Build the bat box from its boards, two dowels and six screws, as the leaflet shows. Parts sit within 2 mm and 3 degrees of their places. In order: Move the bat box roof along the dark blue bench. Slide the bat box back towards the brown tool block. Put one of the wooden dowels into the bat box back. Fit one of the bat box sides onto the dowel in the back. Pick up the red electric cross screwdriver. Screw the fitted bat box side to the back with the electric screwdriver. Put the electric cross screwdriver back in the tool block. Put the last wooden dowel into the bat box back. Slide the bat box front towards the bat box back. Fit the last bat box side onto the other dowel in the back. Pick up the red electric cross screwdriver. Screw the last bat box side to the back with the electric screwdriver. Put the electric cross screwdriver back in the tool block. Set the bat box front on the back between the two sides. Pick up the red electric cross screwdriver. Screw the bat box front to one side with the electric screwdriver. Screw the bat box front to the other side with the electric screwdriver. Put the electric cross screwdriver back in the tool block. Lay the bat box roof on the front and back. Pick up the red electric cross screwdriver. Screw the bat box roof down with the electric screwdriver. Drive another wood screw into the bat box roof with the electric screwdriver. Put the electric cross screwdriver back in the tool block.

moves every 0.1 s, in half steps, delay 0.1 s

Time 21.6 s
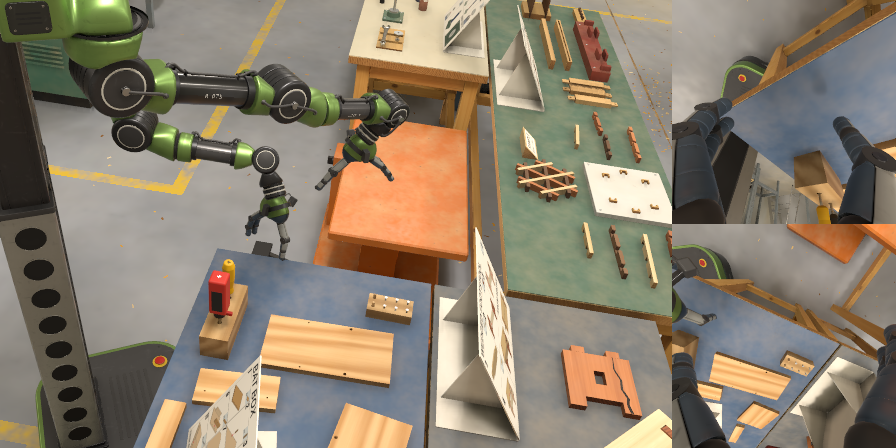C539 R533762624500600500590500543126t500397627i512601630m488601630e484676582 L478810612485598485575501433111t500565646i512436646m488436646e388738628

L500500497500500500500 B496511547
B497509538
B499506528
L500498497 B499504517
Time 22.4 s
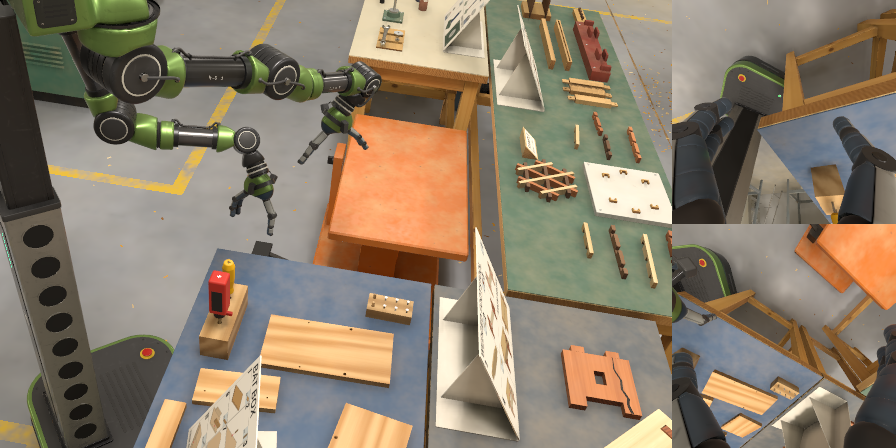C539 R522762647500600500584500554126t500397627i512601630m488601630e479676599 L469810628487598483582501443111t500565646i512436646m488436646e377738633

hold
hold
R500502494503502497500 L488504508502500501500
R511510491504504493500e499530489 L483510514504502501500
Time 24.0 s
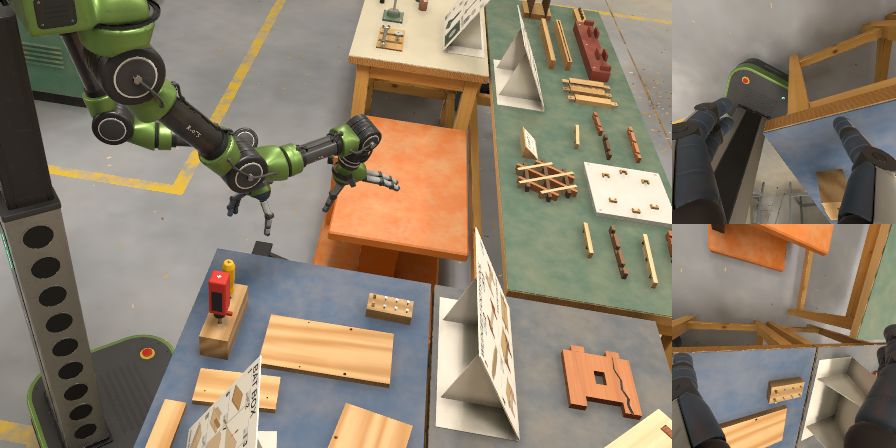C539 R544781618544589516589455503126t500397627i512601630m488601630e462723565 L466811630486598485582503443111t500565646i512436646m488436646e376738633

R487522379517546496500
R480524381516546500500
R474528389515546507500
R473530396514546514500
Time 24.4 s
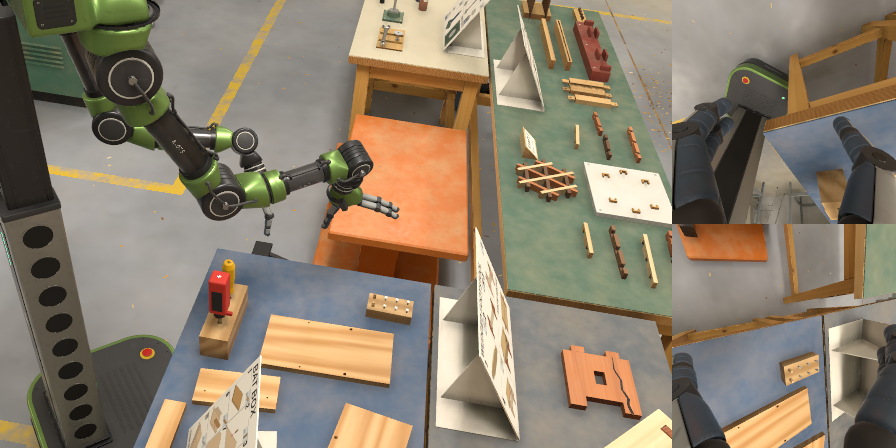C539 R543785599548587512586456476126t500397627i512601630m488601630e452731553 L466811630486598485582503443111t500565646i512436646m488436646e376738633

R475532406514544520500
R480534412513542524500
R484534420512542526500
R490534426511540527500
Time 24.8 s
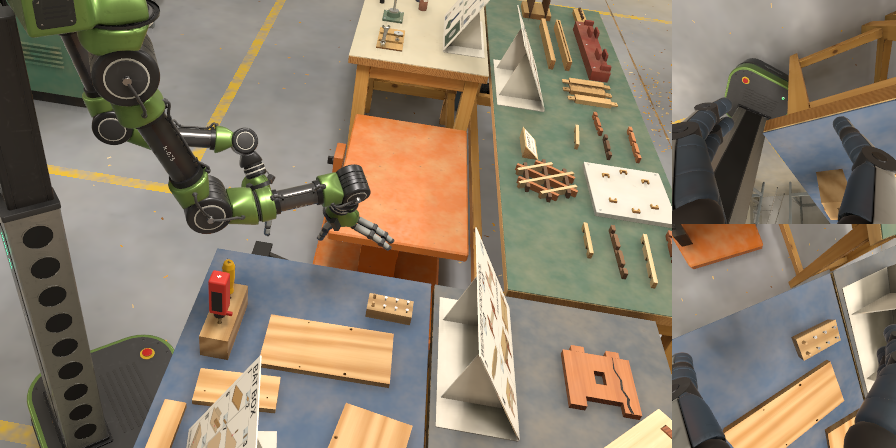C539 R539790584539592508582469453126t500397627i512601630m488601630e449733546 L466811630486598485582503443111t500565646i512436646m488436646e376738633

R496532431511540527500
R502528433511540527500
R507526433511542527500
R511522431511544525500
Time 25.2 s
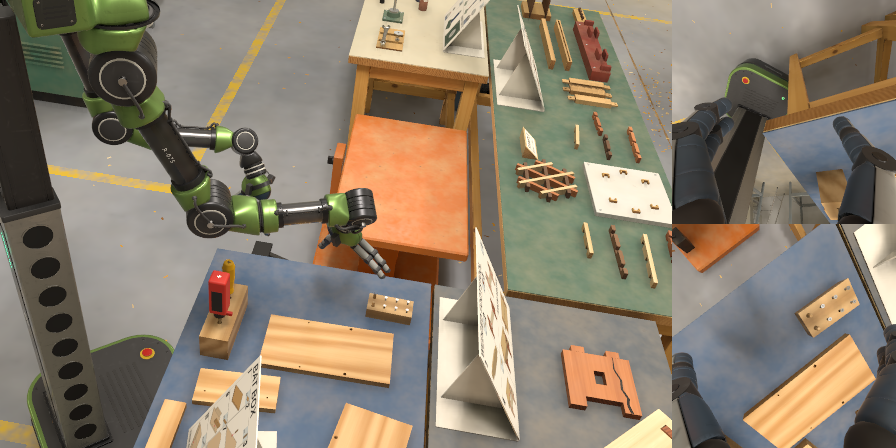C539 R539796573526596506573485433126t500397627i512601630m488601630e452732543 L466811630486598485582503443111t500565646i512436646m488436646e376738633

R517520428509546521500
R515520424507546516500
R513518419505548512500
R507520417504548511500
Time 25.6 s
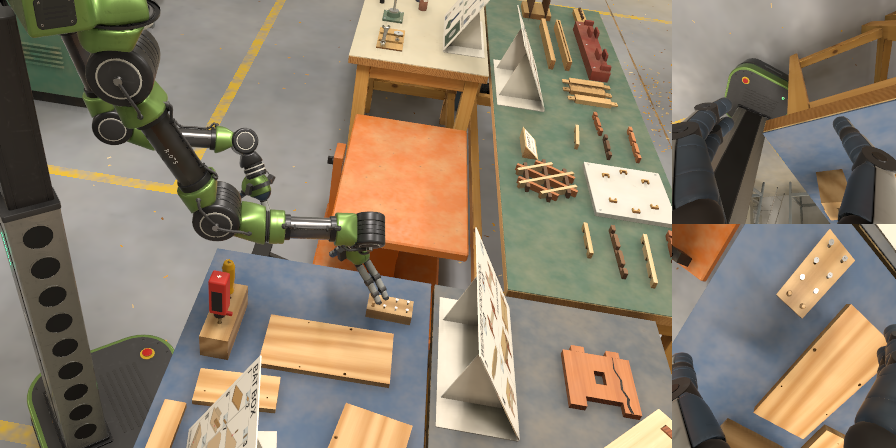C539 R542799561517598505554495416126t500397627i512601630m488601630e456731538 L466812630486598485582503443111t500565646i512436646m488436646e376738633

R500522413504550508500
R491524411501550508500
R478528411499550507500
R466534411498550509500
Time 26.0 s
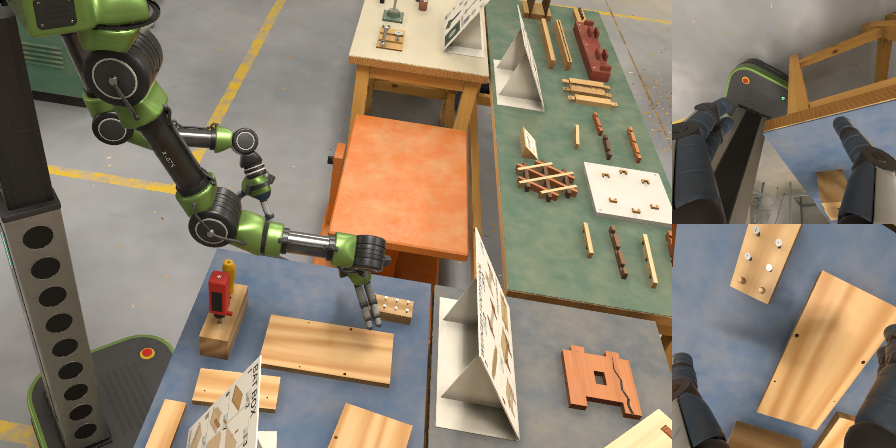C539 R542804546512599503529499404126t500397627i512601630m488601630e455731534 L466812630486598485582503443111t500565646i512436646m488436646e376738633

R450538413499550510500
R438542419500548513500
R430542428501544514500
R430540441501538514500
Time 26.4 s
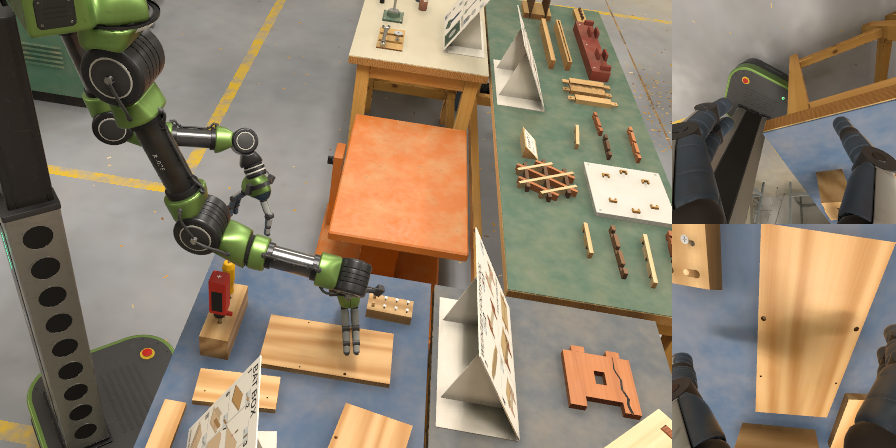C539 R533810533506600500503500400126t500397627i512601630m488601630e447734530 L466811630486598485582503443111t500565646i512436646m488436646e376738633

R441532458501530511500
R455522472501520508500
hold
R487504494
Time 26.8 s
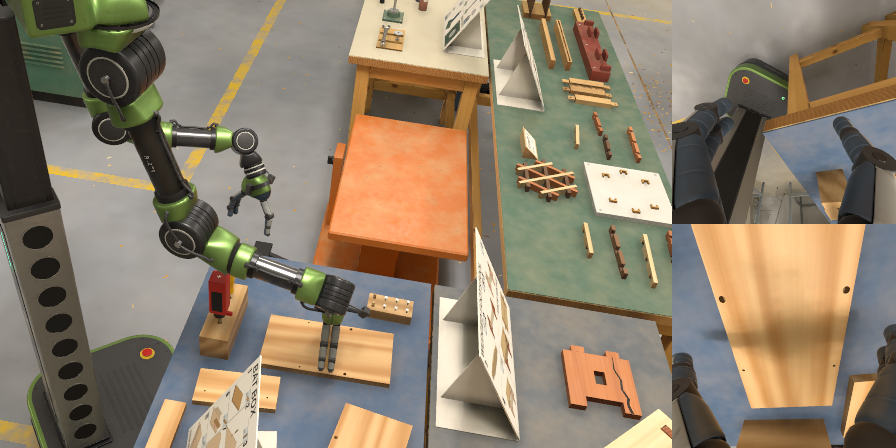C539 R525815527501600501489501401126t500397627i512601630m488601630e442736530 L466811630486598485582503443111t500565646i512436646m488436646e376738633

hold
hold
R497498500
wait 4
R497496500 L495500503
hold
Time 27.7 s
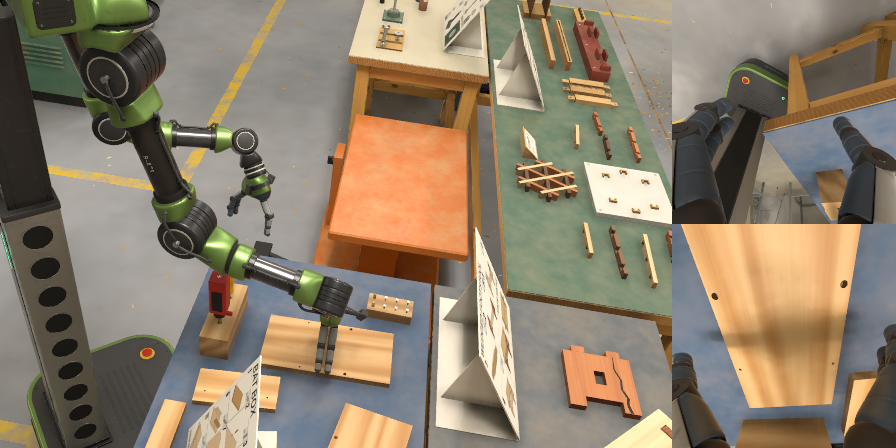C539 R525815526500600500488500401126t500397627i512601630m488601630e442736530 L466812630486598485582503443111t500565646i512436646m488436646e376738633

hold
R496496502
L499498502
hold
